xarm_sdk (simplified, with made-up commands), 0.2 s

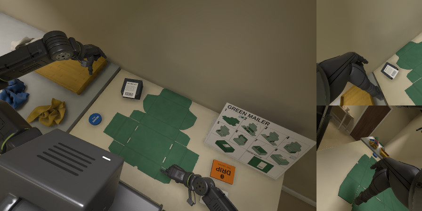R 255 -120 111, 0 26 -97, 0 97 26, 60, tips 13 -11 103, 13 88 104, 5 37 64, -8 33 56, -18 32 53. L 456 339 459, 0 0 -100, -100 0 0, 60, tips 13 11 103, 13 -88 104, 5 -36 63, -8 -34 55, -18 -33 50. Base. Camera 141 -112 1036, 41 22 -89, 48 -88 1
right.set_servo_cartesian([254.9, -120.1, 111.1, 165.0, 0.1, -179.9])
right.set_gripper_position(634)
right.move_thumb(12.8, -10.6, 103.2)
right.move_index(12.6, 87.7, 104.3)
right.move_middle(5.0, 36.6, 64.2)
right.move_ring(-8.4, 33.2, 56.1)
right.move_little(-18.4, 32.5, 52.5)
left.set_servo_cartesian([456.5, 338.9, 458.9, 179.9, 0.0, -90.0])
left.set_gripper_position(633)
left.move_thumb(12.7, 10.6, 103.2)
left.move_index(12.7, -87.6, 104.3)
left.move_middle(4.9, -36.4, 62.7)
left.move_ring(-8.5, -34.0, 55.2)
left.move_little(-18.1, -32.8, 50.0)
base.move(0.0, 0.0, 0.0)

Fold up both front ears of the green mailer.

right.set_servo_cartesian([254.5, -119.9, 101.2, 164.9, 0.1, -179.9])
right.set_gripper_position(547)
right.move_thumb(12.7, -3.6, 103.7)
right.move_index(12.6, 80.2, 102.8)
right.move_middle(4.8, 36.3, 62.9)
right.move_ring(-8.4, 33.2, 55.8)
right.move_little(-17.5, 32.6, 50.4)
left.set_servo_cartesian([451.1, 335.8, 447.2, 180.4, -0.5, -92.7])
left.set_gripper_position(546)
left.move_thumb(12.7, 3.6, 103.7)
left.move_index(12.7, -80.1, 102.8)
left.move_middle(4.8, -36.2, 62.9)
left.move_ring(-8.5, -34.1, 55.2)
left.move_little(-17.9, -32.8, 49.8)
base.move(-0.1, 0.0, 0.0)
